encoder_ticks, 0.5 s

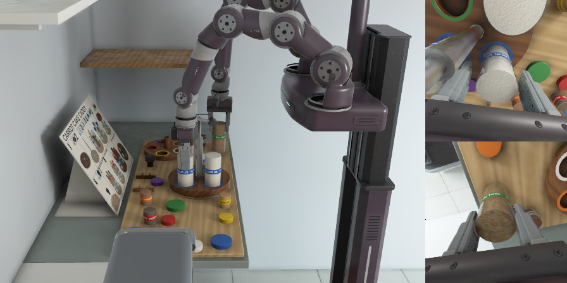R joints 19 30 50 96 -5 4 80, 346 -289 114, 1 -1 -100, 100 -7 1, 53. L joints -20 54 20 82 0 24 20, 468 39 121, 0 0 -100, 1 100 0, 72. Torso joints 884. Base. Camera 436 1548 798, -3 -93 -37, -100 3 1
2264,2385,2615,3136,1988,2096,2963,53,1817,2657,2275,2986,2044,2318,2274,72,884,0,0,2048

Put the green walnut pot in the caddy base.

2243,2315,2593,3195,2014,2132,2958,43,1820,2592,2269,3026,2045,2348,2270,72,885,0,0,2048
